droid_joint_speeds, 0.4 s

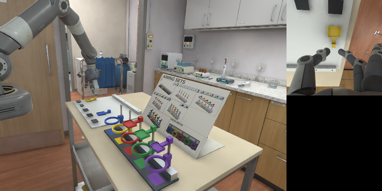R joints -10 43 17 92 -34 50 -50, 642 232 75, 11 0 -99, 26 96 3, 25, tips 0 -25 175, 30 121 160, 0 23 178, -30 124 157. Torso joints 785. Base. Camera -36 -833 431, 72 63 -29, 67 -74 5

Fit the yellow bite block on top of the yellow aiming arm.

[-0.02, 0.10, -0.03, 0.00, -0.01, -0.11, 0.06, 0.83, 0.000, 0.000, 0.000, 0.000, 0.000, 0.000, 0.000, 0.000, 0.000, 0.000, 0.000, 0.000, 0.000, 0.000, 0.000, 0.000]
